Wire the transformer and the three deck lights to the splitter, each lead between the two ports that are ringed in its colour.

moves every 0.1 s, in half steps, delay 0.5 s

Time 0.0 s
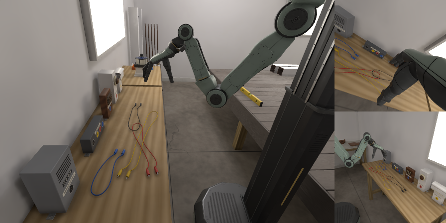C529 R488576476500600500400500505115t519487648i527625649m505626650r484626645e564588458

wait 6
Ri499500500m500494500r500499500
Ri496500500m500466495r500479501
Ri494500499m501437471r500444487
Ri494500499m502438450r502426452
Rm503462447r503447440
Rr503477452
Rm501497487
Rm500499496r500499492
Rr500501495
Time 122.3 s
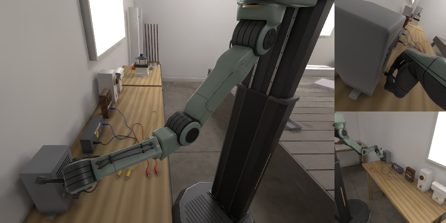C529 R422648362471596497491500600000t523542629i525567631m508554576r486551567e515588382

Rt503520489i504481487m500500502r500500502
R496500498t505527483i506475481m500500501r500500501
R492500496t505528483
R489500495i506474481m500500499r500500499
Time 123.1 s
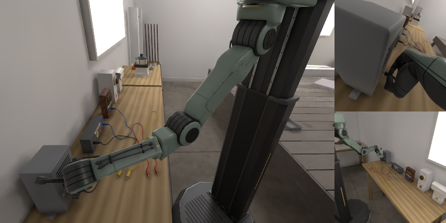C529 R421648362471596498491500600000t523542629i525567631m508554577r486551569e514587382

R480498492
R482498491t504527482
R476498490
R475498488
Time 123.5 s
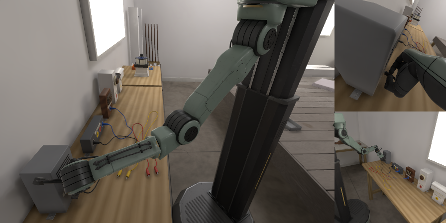C529 R420648361471596498492500600000t523543629i524567631m508554576r486551568e513585381

R475500488
hold
hold
hold
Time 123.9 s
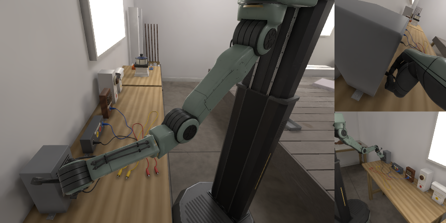C529 R419648361471596498492500600000t521544629i524568632m508554576r486551568e511584380

hold
hold
hold
hold
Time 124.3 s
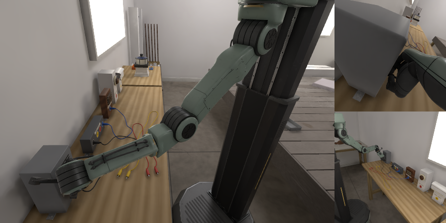C529 R419648361471596498492500600000t519544628i524568632m508554576r486551568e511583380

hold
hold
hold
R489502495
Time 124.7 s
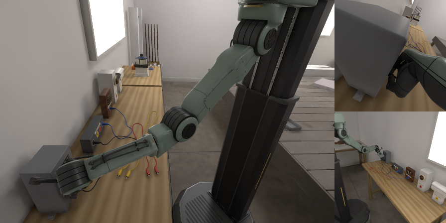C529 R419648361471596498493500600000t519544628i524568632m508554576r486551568e511583380

R499502498
R504504499
R504504499
R504502499
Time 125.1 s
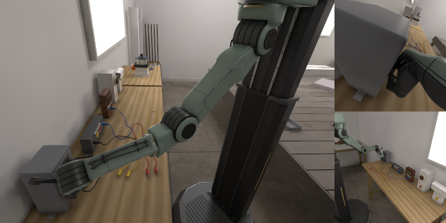C529 R419648361471596498493500600000t519544628i524568632m508554576r486551568e511583380

hold
hold
hold
hold
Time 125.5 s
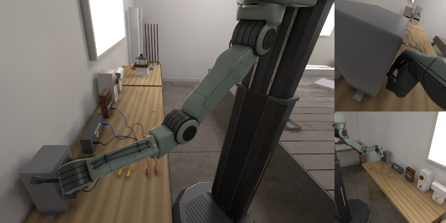C529 R419648361471596497492500600000t520544629i525568632m508554576r486551568e513586381

R502502499t504518490i504481488
R500500500t501505498i501495498
Rt500499500i500501500
R502500499
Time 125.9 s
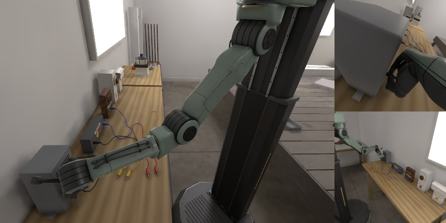C529 R419648362471596497492500600000t520544629i525568632m508554576r486551568e513586381

R509490499t500499500i500501500
R520480501t500499500i500501500
R537474504499500503500t500496500i500503500
R547472505499500506500t501493500i499507499m500499505r500498504
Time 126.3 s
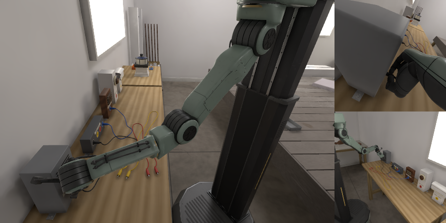C529 R419648362471596497491500600000t520543629i525568632m508554576r486551568e513585381

R547478505500500507500t502492500i499508499m500500507r500497507
R538486503500500507500t502495500i499506499m500500507r500498509
R521494503t501498500m500500507r500499507
R506498501i500500499m500499506r500500505
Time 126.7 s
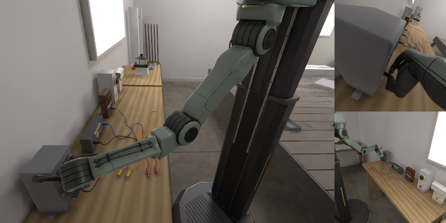C529 R422645362471596497491500600000t520542629i525570632m508554576r486551568e517590383

Rm500499505
Rr500500502
R500500500m500500502
hold
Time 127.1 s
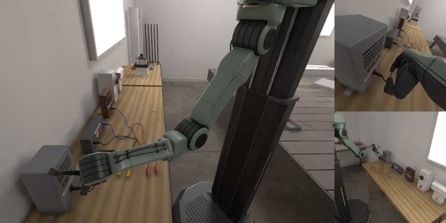C529 R431641362466594496491501600012t522535629i524578631m508554583r486549575e525597386

hold
hold
hold
hold
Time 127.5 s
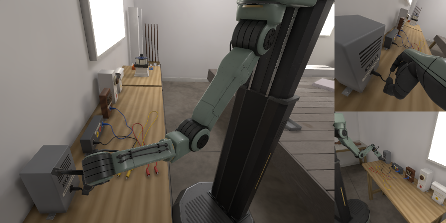C529 R431641362466594497491500600011t522535629i524577630m508552589r486548579e525597386

hold
hold
hold
hold
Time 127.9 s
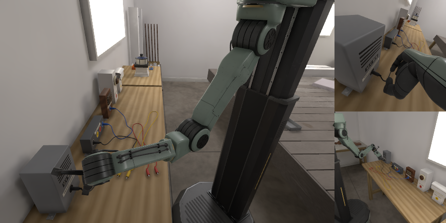C529 R431641362466594497491500600011t522535629i524577630m508552590r486548580e525597386

hold
hold
hold
hold
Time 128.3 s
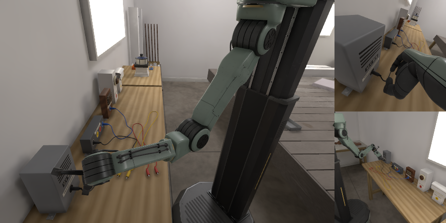C529 R431641362466594497491500600011t522535629i524577630m508552590r486548580e525597386

hold
hold
hold
hold
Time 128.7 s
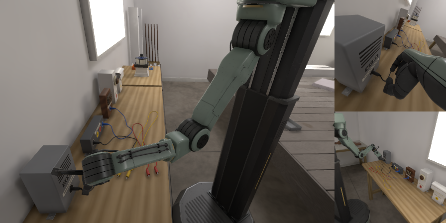C529 R431641362466594497491500600011t522535629i524577630m508552590r486548580e525597386

hold
hold
B500500501
B500500506
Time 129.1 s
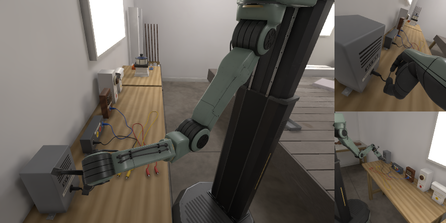C529 R431641362466594497491500600011t522535629i524577630m508552590r486548580e525597386

B500500512
B500500518
B500500523
R501500497 B500500529
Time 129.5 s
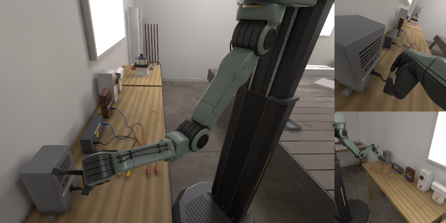C529 R431641362466594497491500600011t522535629i524577630m508552590r486548580e525597386

B500500535
R502500499 B500500539
B500500544
B500500548
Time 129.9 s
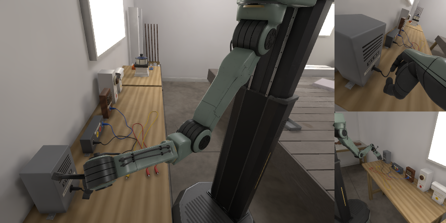C529 R434641356466594495487500599011t522535629i524577630m508552590r486548580e528597383

B500500552
R502498499 B500500555
B500500559
B500500562
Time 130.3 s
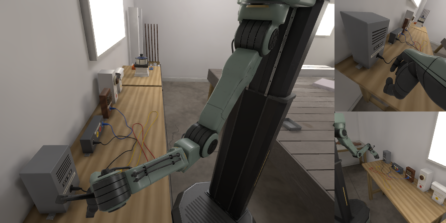C529 R444641339467594492476500597011t522535629i524577630m508552590r486548580e534597376

R500500500 B500500564
B500500566
R500500500 B500500568
B500500569
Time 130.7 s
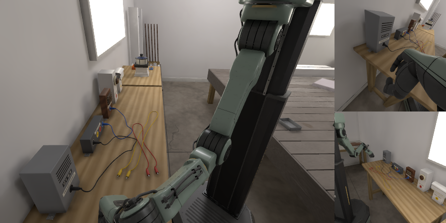C529 R462640316469594486461500592011t522535629i524577630m508552590r486548580e545597367

B500500569
B500500569
B500500568
B500500567
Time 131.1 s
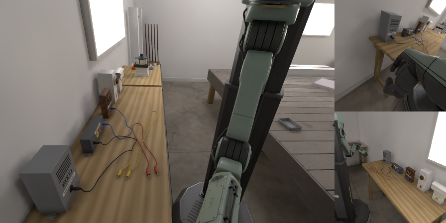C529 R488640292472594480443500582011t522535629i524577630m508552590r486548580e560597359

B500500565
B500500564
B500500561
B500500558
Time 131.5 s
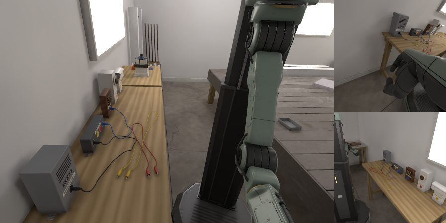C529 R521640274477594475427500568011t522535629i524577630m508552590r486548580e577597354

B500500555
B500500551
B500500547
B500500542
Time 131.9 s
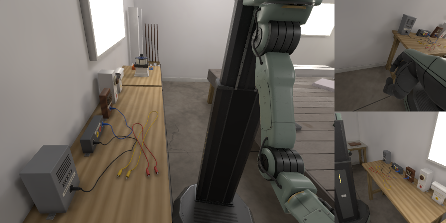C529 R555640263482594471415500552011t522535629i524577630m508552590r486548580e593597353

R497500499 B500500538
B500500533
B500500527
B500500521
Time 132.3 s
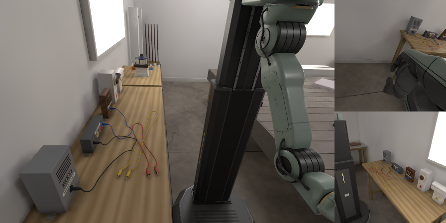C529 R586640259488594468407500536011t522535629i524577630m508552590r486548580e606597354

B500500516
R497500499 B500500511
hold
R498500501 B497500499
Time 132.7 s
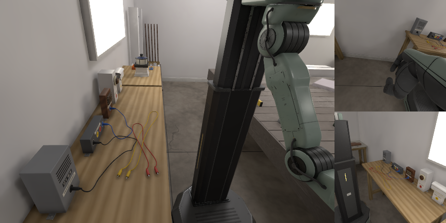C529 R604641260491594467403500526011t522535629i524577630m508552590r486548580e614597356

B491500494
B482500489
B474500484
B467501480
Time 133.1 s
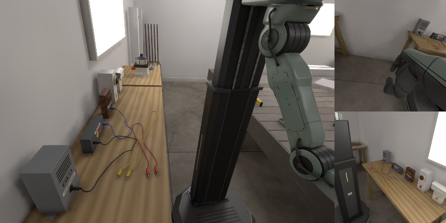C529 R610641260493594467403500523011t522535629i524577630m508552590r486548580e617597357

B461501476
B456501474
R498500501 B450501471
R498498501 B446502468
